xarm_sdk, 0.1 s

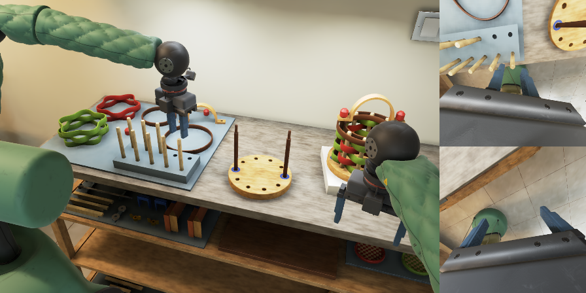R 524 -485 138, 0 0 -100, 0 -100 0, 110. L 581 49 175, 1 0 -100, -13 -99 0, 34. Camera -93 -517 718, 69 44 -57, 53 -85 -1
right.set_servo_cartesian([524.2, -485.4, 138.3, 180.0, 0.1, 0.0])
right.set_gripper_position(850)
left.set_servo_cartesian([580.9, 48.8, 175.3, 180.0, -0.4, -7.5])
left.set_gripper_position(262)

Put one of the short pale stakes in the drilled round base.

right.set_servo_cartesian([524.5, -486.1, 137.9, 180.0, 0.2, 0.0])
left.set_servo_cartesian([580.3, 48.8, 170.1, 180.0, -0.3, -7.5])
